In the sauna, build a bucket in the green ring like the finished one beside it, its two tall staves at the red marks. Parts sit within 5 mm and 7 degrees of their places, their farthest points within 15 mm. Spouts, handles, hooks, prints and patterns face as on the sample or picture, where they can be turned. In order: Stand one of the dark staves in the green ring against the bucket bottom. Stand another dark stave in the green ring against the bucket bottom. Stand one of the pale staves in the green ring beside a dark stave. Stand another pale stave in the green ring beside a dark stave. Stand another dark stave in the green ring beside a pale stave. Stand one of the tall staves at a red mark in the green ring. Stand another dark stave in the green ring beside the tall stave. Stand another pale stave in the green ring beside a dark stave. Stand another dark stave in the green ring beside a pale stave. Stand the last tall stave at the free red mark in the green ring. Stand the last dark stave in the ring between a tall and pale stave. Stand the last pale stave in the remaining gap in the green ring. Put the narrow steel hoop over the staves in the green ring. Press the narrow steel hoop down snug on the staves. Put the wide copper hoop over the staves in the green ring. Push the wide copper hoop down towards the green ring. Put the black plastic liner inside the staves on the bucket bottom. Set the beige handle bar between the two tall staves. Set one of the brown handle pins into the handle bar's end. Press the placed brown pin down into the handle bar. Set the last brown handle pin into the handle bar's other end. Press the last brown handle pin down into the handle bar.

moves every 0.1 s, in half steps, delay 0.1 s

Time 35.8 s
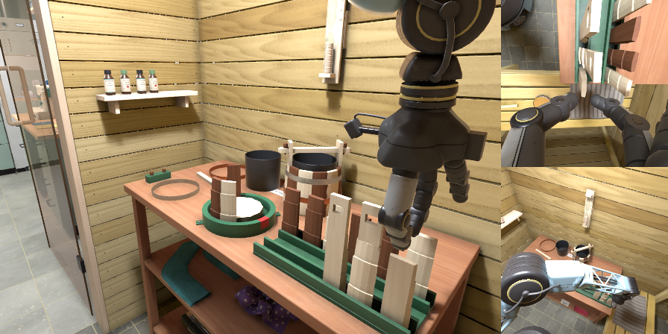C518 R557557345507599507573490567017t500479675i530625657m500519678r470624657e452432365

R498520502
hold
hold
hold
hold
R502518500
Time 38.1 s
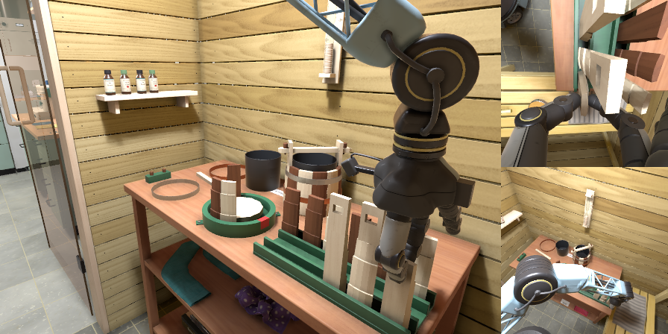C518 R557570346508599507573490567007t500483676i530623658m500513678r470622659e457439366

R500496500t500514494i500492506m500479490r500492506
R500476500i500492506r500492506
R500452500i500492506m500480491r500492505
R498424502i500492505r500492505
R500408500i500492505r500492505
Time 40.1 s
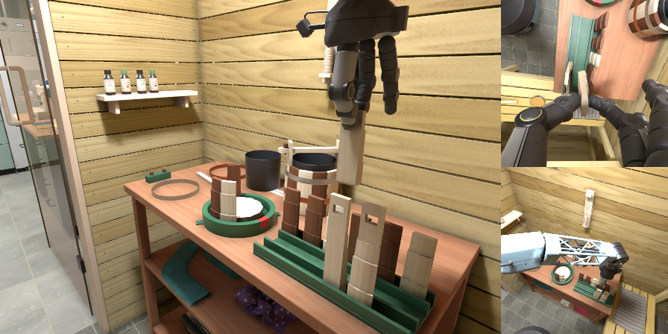C518 R541519377507599508564490576005t500484675i530596676m500512677r470595676e429412375

R448524600500486500500
R450524600502486500500
R448524604502488502500
R448524602500488500500
R448524602500486500500
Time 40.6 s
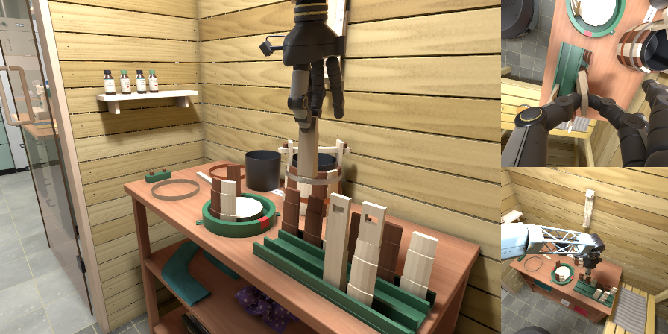C518 R528526403506599509554490583005t500484675i530596676m500512677r470595676e420410383

R448524602500486500500
R448522600502486500500e475504539
R448524602502486500500e474506541
R448524602500486500500e477508537
R448524600500488500500e481512536
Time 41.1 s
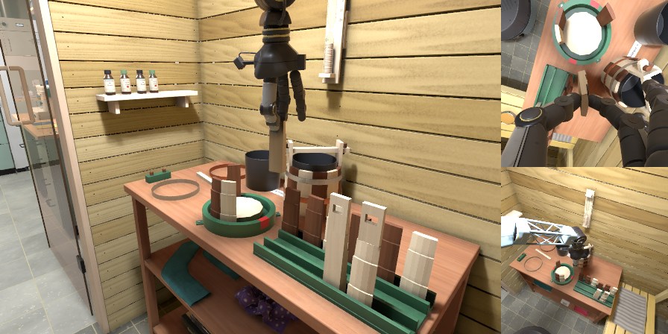C518 R515532430505599510543489590005t500484675i530596676m500512677r470595676e413410393

R450524600502488500500
R451528598502488500500
R451534592500488500500
R459550579500490500500
R467566564502490500500
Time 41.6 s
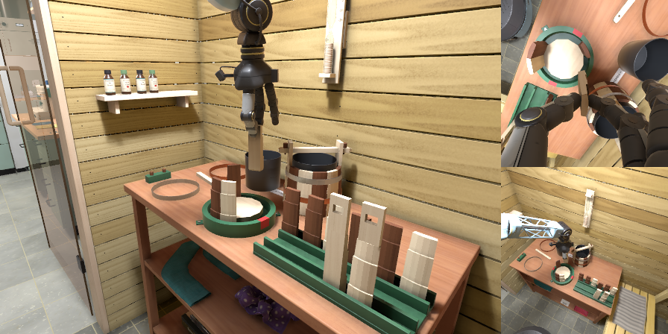C518 R502540454504599510533490594005t500484675i530596676m500512677r470595676e409414403

R478578542
R487580522
R494572511500498500500
R497556504
R500532500
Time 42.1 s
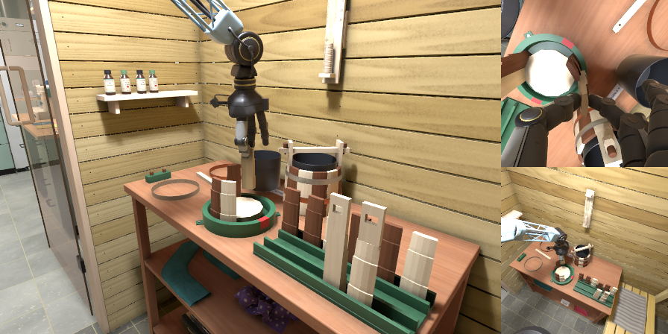C518 R498559463503599510529490595005t500484675i530596676m500512677r470595676e412422411

hold
hold
hold
hold
R498502498
R497504496498502498500
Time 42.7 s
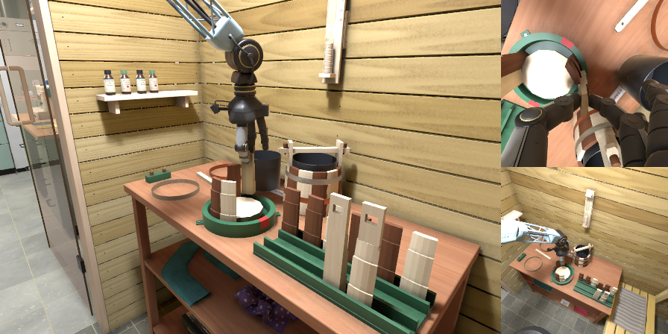C518 R498561463503599510529489595005t500484675i530596676m500512677r470595676e413424412

R495508495496502497500
R495508495
R497510496498500500500
R501510494
R501512496
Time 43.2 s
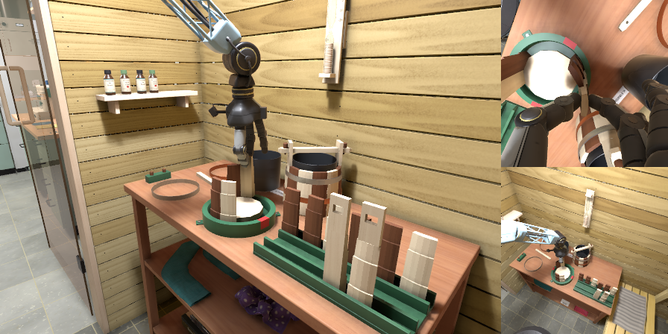C518 R497563461504600508530491595005t500484675i530596676m500512677r470595676e412424413

R500512498
R498512498e499506510
R498510500
R498510500
R502510498
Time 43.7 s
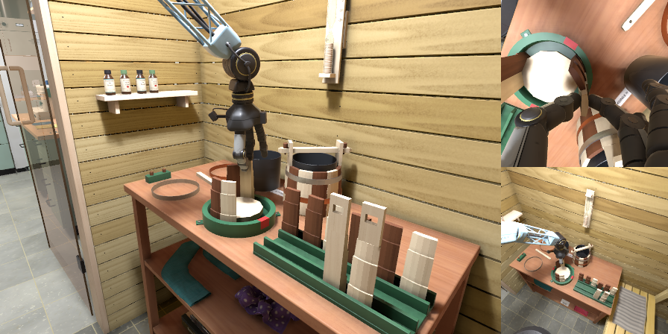C518 R497567461504600508530491595005t500484675i530596676m500512677r470595676e413426414

R502510498
R500512500
R500512500
R500512500
R500508500
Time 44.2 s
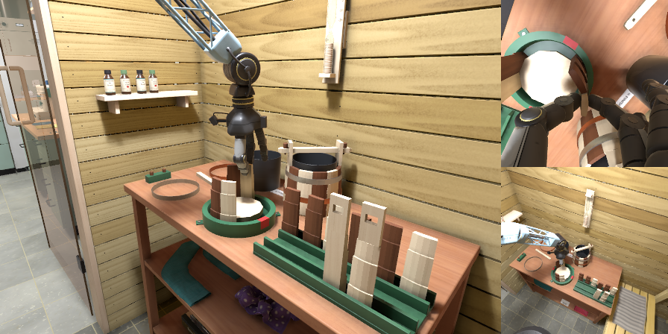C518 R497570461504600508530491595005t500484675i530596676m500512677r470595676e414427415

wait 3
Rt500507497m500490496
Rt500499500m500499500
Rm500501500
Rt500499500
Rt500499500
Rt500499500m500501500
Rt500497500m500503500
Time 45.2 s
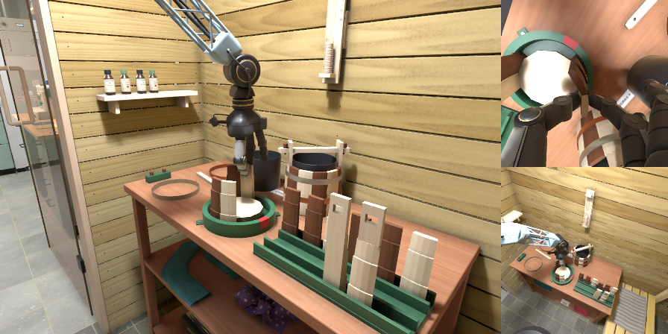C518 R497570461504600508530491595009t500482675i530596676m500515678r470595676e414428415

Rt500497500
Ri500504498m500503500r500504498
Rt500499500i500516491r500516491
R500488500i500517490m500502500r500519489
R500468500t500499500i500516490r500519488
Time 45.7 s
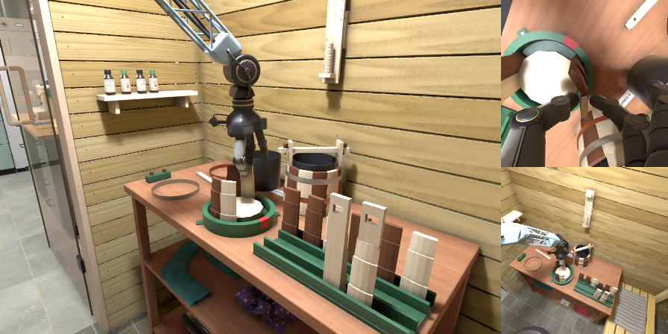C518 R497570461504600508530491595016t500479675i530605671m500518678r470604672e414428415

R500440500i500514490r500515489
R500420500i500511491r500511492
R503408492500502502500
R508406483499504504500i500505496r500503497
R523420463503510508500r500502498
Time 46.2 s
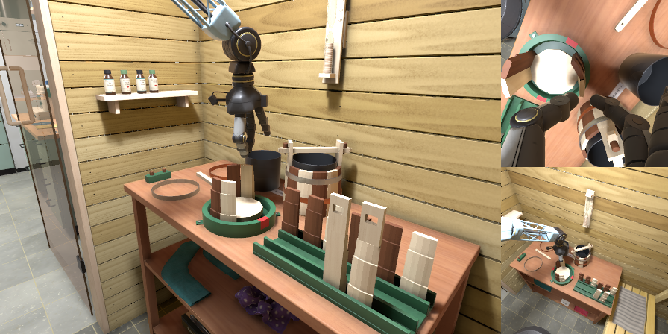C518 R497553460504600508531491595018t500478675i530621661m500519678r470623658e410421411

R540446439504518513500
R553478416506524517500
R559502407508524519500e562514462
R559516403509526521500e568522461
R559522401512526520500e572524457
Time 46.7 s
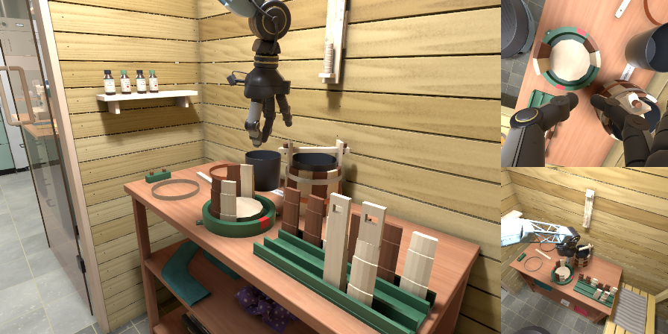C518 R509544442493599514548491587018t500478675i530625657m500519678r470624657e417417400

R559524401512526518500
R559522403512526518500
R552532412512524516500
R542552427511520511500
R528562453507512507500
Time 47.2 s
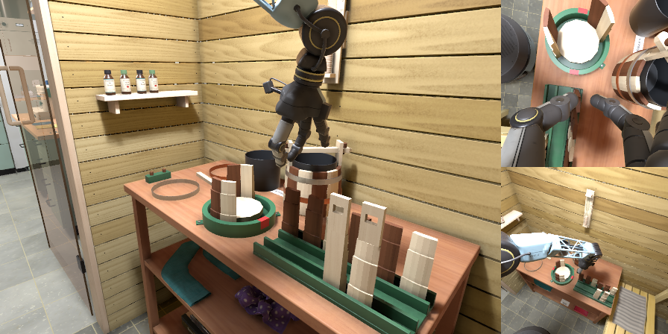C518 R523551418483595526567492573018t500478675i530625657m500519678r470624657e435424388

R515558476503506504500
R505542491
R500520498
hold
hold
